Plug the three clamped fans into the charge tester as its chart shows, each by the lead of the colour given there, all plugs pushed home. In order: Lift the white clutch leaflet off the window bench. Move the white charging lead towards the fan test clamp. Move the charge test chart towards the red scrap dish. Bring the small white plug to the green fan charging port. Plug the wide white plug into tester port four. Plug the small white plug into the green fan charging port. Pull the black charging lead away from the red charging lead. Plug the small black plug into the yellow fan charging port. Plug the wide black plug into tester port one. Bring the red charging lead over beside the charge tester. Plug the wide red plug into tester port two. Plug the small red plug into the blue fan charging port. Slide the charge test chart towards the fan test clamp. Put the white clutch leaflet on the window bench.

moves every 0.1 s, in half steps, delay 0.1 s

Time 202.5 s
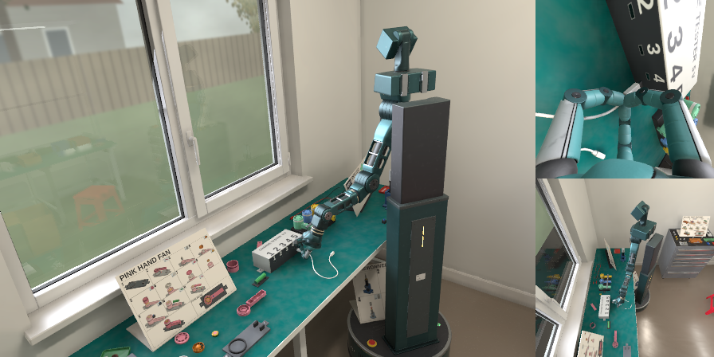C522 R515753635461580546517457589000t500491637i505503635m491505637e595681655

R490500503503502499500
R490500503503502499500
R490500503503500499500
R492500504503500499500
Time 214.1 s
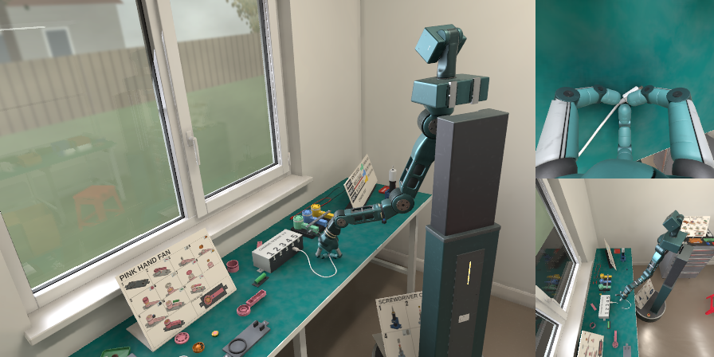C522 R546764638507592539593480530011t500485636i511507635m489506634e620687611

R501504503525500496500t500502499i498499499m501500501
R499504502518500498500t500506496i493496495m505497497
R499504502509500499500t500508494i489494492m509495494
hold
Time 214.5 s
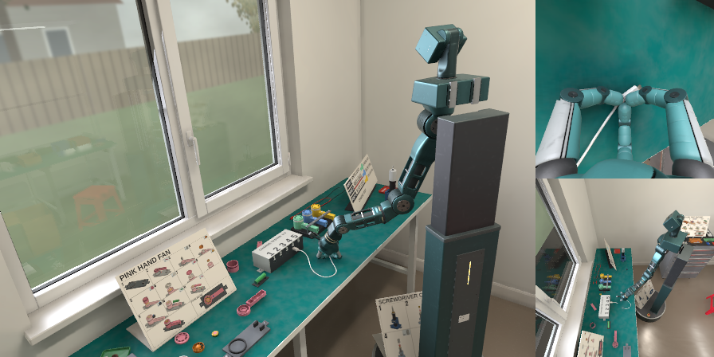C522 R546764638509585552593474527005t500488636i509505635m492505634e618686609

R503502503
Rt500506496i491495493m509495494
Rt500507496i489494492m511494493
Rt500507495m511493492
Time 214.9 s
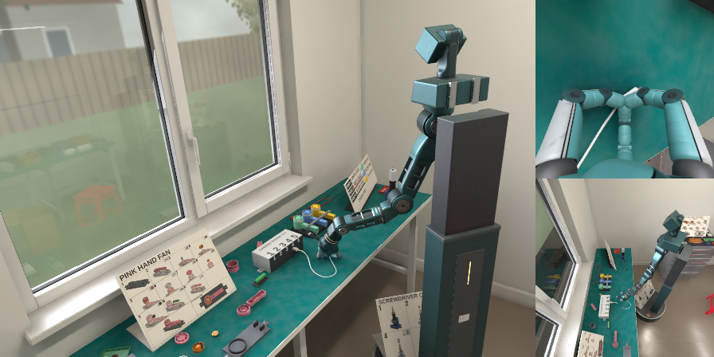C522 R546764639509584553593473527000t500492633i506504633m493504633e618686609

Rt500508495i488493491m512493492
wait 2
Rt500499503i500500503m499500503
Rt500502503i498499503m502499503
hold
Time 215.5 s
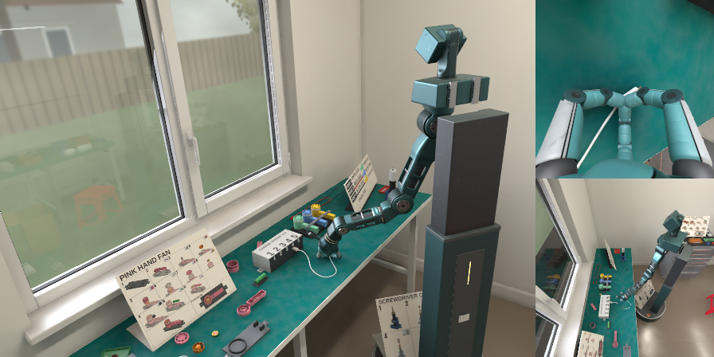C522 R546764638509584553593473527000t500492634i506503634m493504634e618686609

R503498503t500504501
R505490504t500504497i495497496m504498497
R502472505t500508493i489494490m509495492
R499458502t500513489i483490485m516491486
